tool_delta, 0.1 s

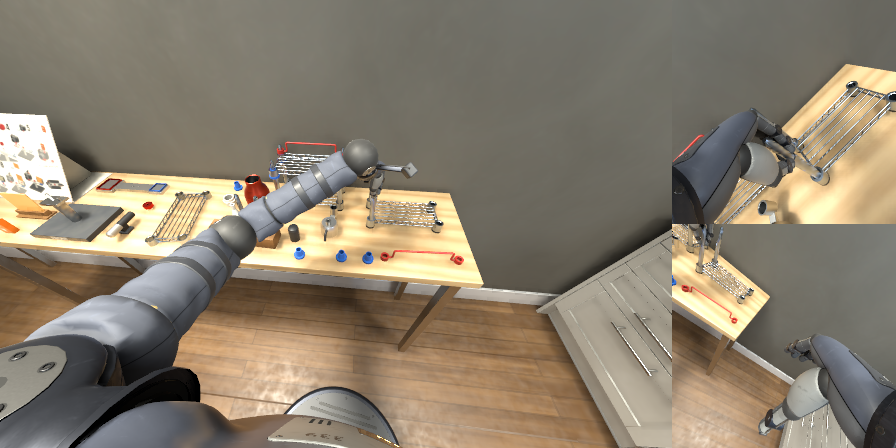R 503 254 86, 0 100 0, 10 0 100, 96, tips 15 -12 123, 21 106 124, 4 106 125, -13 107 122, -28 104 102. L 115 429 522, 7 99 9, -35 11 -93, 2, tips 15 -36 124, 24 -55 126, 6 -52 124, -10 -43 56, -22 -42 50. Camera 575, 0 74 68, 100 0 0

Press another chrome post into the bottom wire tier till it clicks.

R500500500 L500501505500500500498t500499500i500500501m500501500r500501500l500500500
